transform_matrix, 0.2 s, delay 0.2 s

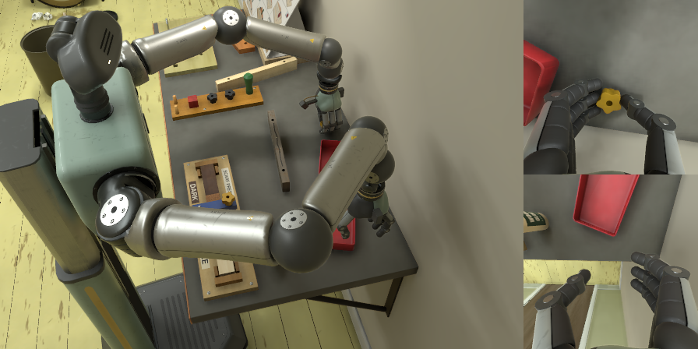R 561 -270 161, -1 1 -100, 100 -1 -1, 60, tips 0 -39 145, 23 38 147, 0 38 147, -23 38 147. L 687 224 23, -1 0 -100, -4 100 0, 30, tips 0 23 144, 23 -21 146, 0 -24 147, -23 -22 146. Base. Camera 176 -827 1132, 17 63 -76, 95 -31 -5
right matrix: 0.009 1.000 -0.005 0.561 1.000 -0.009 0.013 -0.270 0.013 -0.005 -1.000 0.161; gripper: 0.060; thumb: 0.000 -0.039 0.145; index: 0.023 0.038 0.147; middle: 0.000 0.038 0.147; ring: -0.023 0.038 0.147
left matrix: -0.999 -0.039 -0.006 0.687 -0.039 0.999 0.004 0.224 0.006 0.005 -1.000 0.023; gripper: 0.030; thumb: 0.000 0.023 0.144; index: 0.023 -0.021 0.146; middle: 0.000 -0.024 0.147; ring: -0.023 -0.022 0.146
base: 0.000 0.000 0.000

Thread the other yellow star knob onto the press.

right matrix: 0.008 1.000 -0.005 0.561 1.000 -0.008 0.014 -0.270 0.013 -0.005 -1.000 0.161; thumb: 0.000 -0.040 0.145
left matrix: -0.999 -0.039 -0.006 0.687 -0.039 0.999 0.004 0.224 0.006 0.005 -1.000 0.039; gripper: 0.013; thumb: 0.000 -0.004 0.132; index: 0.023 -0.006 0.141; middle: 0.000 0.002 0.137; ring: -0.023 -0.006 0.141
